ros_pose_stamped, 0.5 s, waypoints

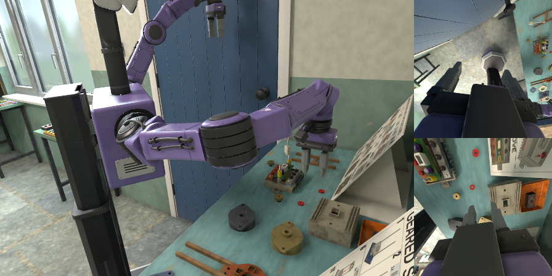R 516 -366 143, 0 0 -100, 57 -82 0, 36. L 508 300 503, 0 0 -100, 0 -100 0, 94. Base. Camera 25 -925 543, 29 88 -37, 94 -34 -8
right_pose: {position: {x: 0.5158, y: -0.3658, z: 0.1430}, orientation: {x: -0.954, y: -0.301, z: 0.000, w: 0.002}}
right_gripper: {position: 0.0357}
left_pose: {position: {x: 0.5083, y: 0.3001, z: 0.5031}, orientation: {x: 1.000, y: 0.000, z: 0.001, w: 0.000}}
left_gripper: {position: 0.0940}
base: {forward: 0.0000, left: 0.0000, turn_left: 0.000}

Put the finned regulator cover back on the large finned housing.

right_pose: {position: {x: 0.5226, y: -0.4472, z: 0.1138}, orientation: {x: -0.954, y: -0.300, z: 0.001, w: 0.000}}
left_pose: {position: {x: 0.5085, y: 0.2999, z: 0.5031}, orientation: {x: 1.000, y: 0.000, z: 0.001, w: 0.000}}
